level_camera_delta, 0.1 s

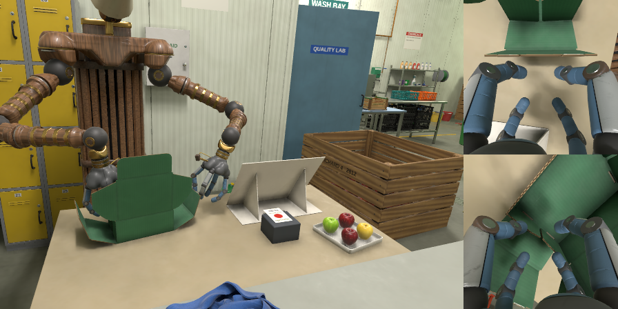R -434 576 1095, 10 99 7, 49 1 -87, 72, tips 0 -46 179, 46 0 179, 0 46 179, -45 0 179. L -90 587 1292, -36 91 -21, -91 -30 29, 72, tips 0 46 179, 46 0 179, 0 -46 179, -46 0 178. Base. Camera 682, 2 29 96, 100 -5 0

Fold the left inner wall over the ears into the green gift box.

R500509500502500501510t500500501i500500500m497509504r500500500 L499501498500500500501t500501501i500500500r500500500 B500500500
